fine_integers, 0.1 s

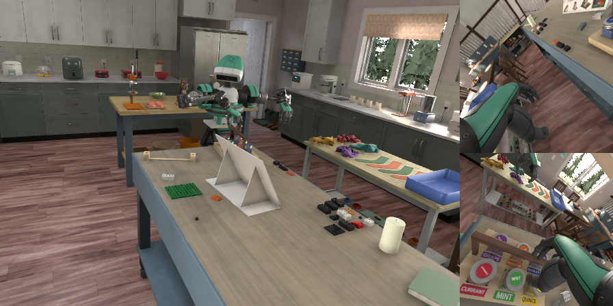R 531 -181 200, -2 0 -100, 32 95 0, 37, tips 15 21 124, 23 73 125, 6 73 125, -10 40 66, -22 39 59. L 440 276 193, -1 0 -100, -100 0 1, 61, tips 15 -9 124, 24 -84 125, 6 -85 125, -10 -40 66, -22 -39 59. Base. Camera 2387 -1125 770, -84 42 -34, 42 90 8
53140,-18130,19981,-4992,-30762,-1,3738,1497,2076,12426,2326,7300,12502,587,7328,12482,-953,4036,6592,-2170,3888,5914,43952,27612,19303,22169,-22187,-90,6061,1476,-884,12396,2376,-8428,12548,583,-8463,12487,-980,-4014,6582,-2164,-3934,5939,0,0,0

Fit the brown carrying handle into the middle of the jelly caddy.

51767,-20321,20247,-7522,-30242,-33,3770,1514,2127,12425,2325,7238,12495,583,7256,12476,-952,4035,6601,-2155,3890,5923,43943,27592,19281,22177,-22189,-97,6081,1479,-844,12392,2379,-8392,12549,581,-8468,12483,-981,-4022,6532,-2154,-3981,5908,-14,1,0
